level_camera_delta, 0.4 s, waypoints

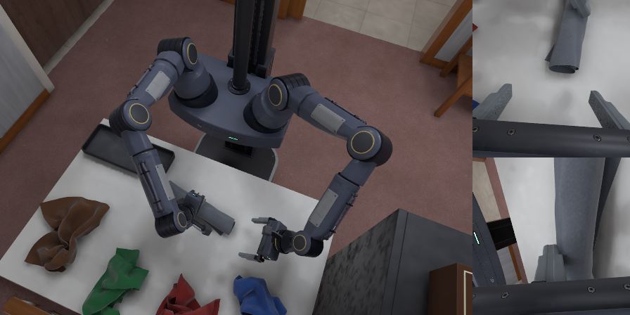R -68 1090 410, 32 74 59, -36 67 -65, 0. L 93 1084 285, -66 71 26, 36 0 93, 110. Base. Camera 1940, 4 88 47, 100 -5 0

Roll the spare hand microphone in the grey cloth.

R493496488500500500501 L500500500 B500500500
